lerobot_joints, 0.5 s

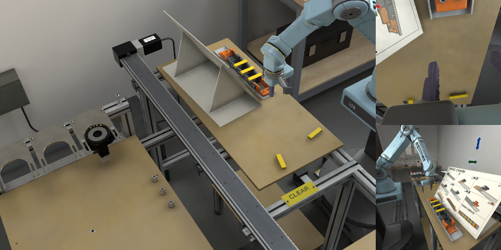R joints 2 38 -37 122 33 39 4, 426 -214 74, 1 1 -100, -100 -9 -1, 68. Torso joints 521. Base. Camera 1260 767 1272, -30 -62 -73, -86 50 -7
{"j1.pos": 2.1, "j2.pos": 38.0, "j3.pos": -37.3, "j4.pos": 122.1, "j5.pos": 33.2, "j6.pos": 39.3, "j7.pos": 3.6, "grip.pos": 95, "t1.pos": 520.7, "forward.pos": 0.0, "left.pos": 0.0, "turn_left.pos": 0.0}

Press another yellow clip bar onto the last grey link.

{"j1.pos": -19.6, "j2.pos": 34.0, "j3.pos": -37.3, "j4.pos": 132.8, "j5.pos": 40.2, "j6.pos": 31.7, "j7.pos": 15.7, "grip.pos": 95, "t1.pos": 520.8, "forward.pos": 0.0, "left.pos": 0.2, "turn_left.pos": 0.0}
